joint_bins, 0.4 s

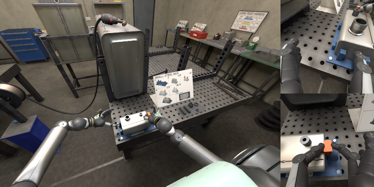R joints -12 34 -17 123 6 -53 122, 549 -253 118, 81 0 -58, 0 -100 0, 13, tips 0 -15 144, 23 87 140, 0 16 146, -23 87 140. L joints 35 21 -32 67 -60 1 108, 628 4 88, 23 -85 -47, -96 -27 0, 126, tips 0 76 145, 23 -74 147, 0 -74 147, -23 -74 147. Torso joints 803. Base. Head -20 41. Camera 134 -29 738, 70 -26 -66, -34 -94 0

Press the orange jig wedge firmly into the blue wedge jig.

129 129 131 131 120 124 132 0 128 128 128 128 123 130 128 128 128 128 125 130 130 127 127 126 126 128 129 255 128 128 128 128 128 128 128 128 128 128 128 128 128 128 128 128 128 128
